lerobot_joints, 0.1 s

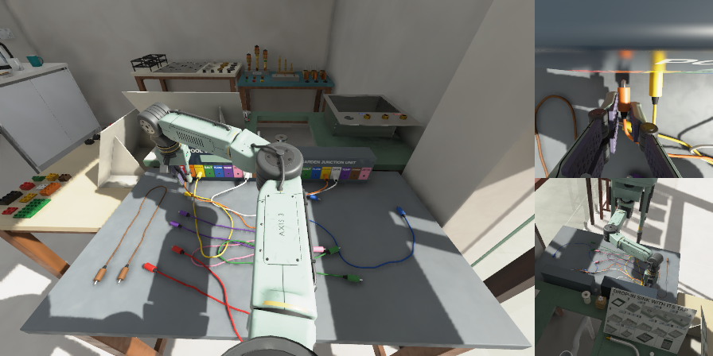R joints 8 100 -87 75 88 -90 67, 800 308 55, 21 1 -98, 0 -100 -1, 14. Torso joints 595. Base. Camera 242 2 516, 77 2 -63, 2 -100 0
{"j1.pos": 7.8, "j2.pos": 99.7, "j3.pos": -86.9, "j4.pos": 74.9, "j5.pos": 87.9, "j6.pos": -90.1, "j7.pos": 67.2, "grip.pos": 11, "t1.pos": 595.3, "forward.pos": 0.0, "left.pos": 0.0, "turn_left.pos": 0.0}

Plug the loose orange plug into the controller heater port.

{"j1.pos": 7.5, "j2.pos": 99.9, "j3.pos": -87.5, "j4.pos": 74.3, "j5.pos": 86.5, "j6.pos": -89.8, "j7.pos": 67.7, "grip.pos": 0, "t1.pos": 595.3, "forward.pos": 0.0, "left.pos": 0.1, "turn_left.pos": 0.0}
